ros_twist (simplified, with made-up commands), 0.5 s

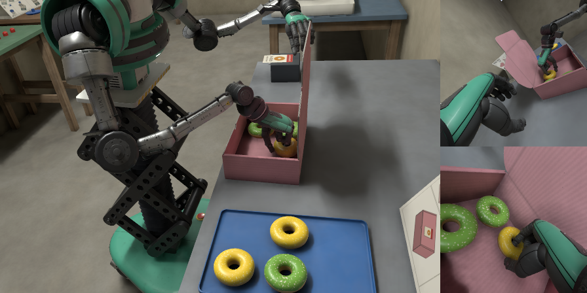R 455 -84 822, 0 -1 -100, 91 42 0, 13, tips 15 28 124, 15 66 125, 7 45 62, -10 43 56, -22 42 51. L 476 258 983, 18 -47 -86, -29 81 -50, 50, tips 15 -14 124, 21 -79 125, 4 -79 126, -13 -80 122, -28 -82 109. Base. Camera 571 -962 1442, -26 78 -56, 96 25 -10

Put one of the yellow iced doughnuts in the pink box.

right_twist: {linear: {x: 0.000, y: 0.000, z: 0.000}, angular: {x: 0.00, y: 0.00, z: 0.00}}
right_gripper: {position: 0.024}
right_thumb: {thumb_x: 0.000, thumb_y: -0.015, thumb_z: 0.000}
right_index: {index_x: 0.000, index_y: 0.016, index_z: 0.000}
right_middle: {middle_x: -0.002, middle_y: -0.003, middle_z: 0.019}
right_ring: {ring_x: 0.000, ring_y: -0.005, ring_z: 0.016}
right_little: {little_x: 0.001, little_y: -0.005, little_z: 0.014}
left_twist: {linear: {x: 0.000, y: 0.000, z: 0.000}, angular: {x: 0.00, y: 0.00, z: 0.00}}
left_gripper: {position: 0.050}
left_thumb: {thumb_x: 0.000, thumb_y: 0.000, thumb_z: 0.000}
left_index: {index_x: 0.000, index_y: 0.000, index_z: 0.000}
left_middle: {middle_x: 0.000, middle_y: 0.000, middle_z: 0.000}
left_ring: {ring_x: 0.000, ring_y: 0.000, ring_z: 0.000}
left_little: {little_x: 0.000, little_y: 0.000, little_z: 0.000}
cmd_vel: {linear: {x: 0.000, y: 0.000}, angular: {z: 0.000}}
